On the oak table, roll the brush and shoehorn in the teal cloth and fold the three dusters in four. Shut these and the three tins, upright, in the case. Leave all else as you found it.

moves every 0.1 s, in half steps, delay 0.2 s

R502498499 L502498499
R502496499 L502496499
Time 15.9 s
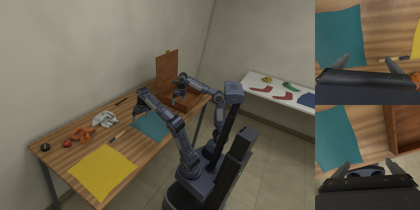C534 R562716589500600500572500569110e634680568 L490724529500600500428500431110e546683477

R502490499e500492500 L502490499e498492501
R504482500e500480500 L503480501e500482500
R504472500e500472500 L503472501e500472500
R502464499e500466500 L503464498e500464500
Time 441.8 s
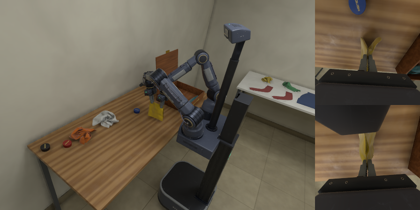C534 R529723577498600501556500583004e588612584 L509723590523596485556500583004e514635530

hold
hold
R502498499 L502498499500500500500
hold
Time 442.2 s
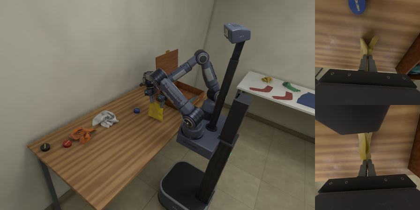C534 R529723577498600501556500583004e588612584 L509723591523596485556500583004e514635531

hold
hold
hold
hold
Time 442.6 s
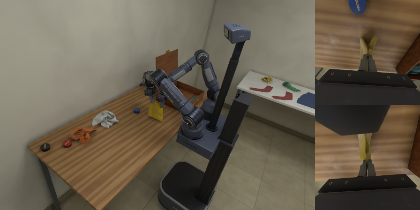C534 R529723577498600501556500583004e588612584 L509723591523596484556500583004e514635530

hold
hold
hold
hold
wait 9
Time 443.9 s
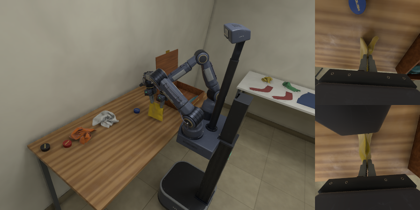C534 R529723577498600501556500583004e587612584 L509723591523596484556500583004e514635531

hold
hold
hold
hold
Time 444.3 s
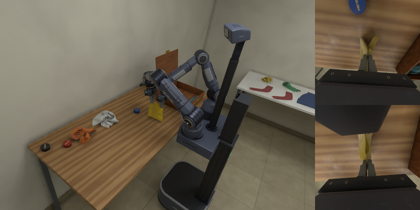C534 R529723577498600501556500583004e587612584 L509723591523596484556500583004e514635531

hold
hold
hold
hold
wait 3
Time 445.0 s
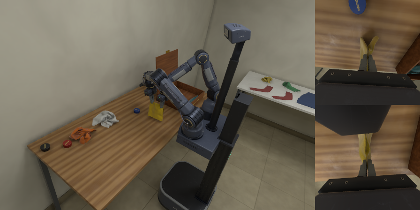C534 R529723577498600501556500583004e587612584 L509723591523596484556500583004e514635531

hold
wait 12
R506490506500494500500 L503490501500494500500
R509480511500488500500 L504480502500488500500
R512470516500480500500 L503470505501480502500
